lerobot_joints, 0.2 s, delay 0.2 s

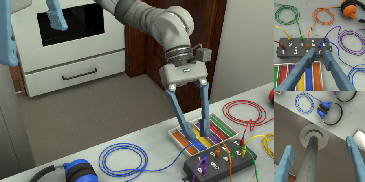R joints 108 37 -84 118 -110 121 -145, 399 -115 325, 0 0 -100, 12 -99 0, 124. L joints 41 26 -43 96 -155 74 -19, 658 62 82, 53 -47 -71, -67 -74 0, 18. Camera 803 -455 587, -40 69 -60, 86 51 1
{"right_j1.pos": 108.2, "right_j2.pos": 37.2, "right_j3.pos": -83.6, "right_j4.pos": 118.4, "right_j5.pos": -110.3, "right_j6.pos": 121.2, "right_j7.pos": -145.0, "right_grip.pos": 100, "left_j1.pos": 40.8, "left_j2.pos": 26.5, "left_j3.pos": -43.3, "left_j4.pos": 95.8, "left_j5.pos": -155.3, "left_j6.pos": 74.3, "left_j7.pos": -19.2, "left_grip.pos": 14}

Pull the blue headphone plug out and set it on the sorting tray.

{"right_j1.pos": 108.2, "right_j2.pos": 37.2, "right_j3.pos": -83.6, "right_j4.pos": 118.4, "right_j5.pos": -110.3, "right_j6.pos": 121.2, "right_j7.pos": -145.0, "right_grip.pos": 100, "left_j1.pos": 42.7, "left_j2.pos": 22.2, "left_j3.pos": -45.4, "left_j4.pos": 87.6, "left_j5.pos": -154.6, "left_j6.pos": 69.8, "left_j7.pos": -19.8, "left_grip.pos": 14}
